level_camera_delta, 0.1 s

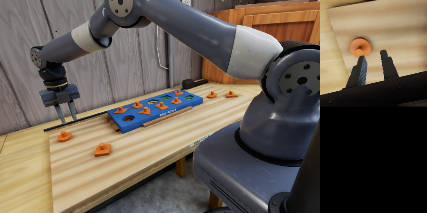R -360 279 535, 1 100 0, 74 0 67, 28. Base. Camera 372, -3 42 91, 100 6 0

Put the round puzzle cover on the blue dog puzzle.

R478515483500497501500 B500500500
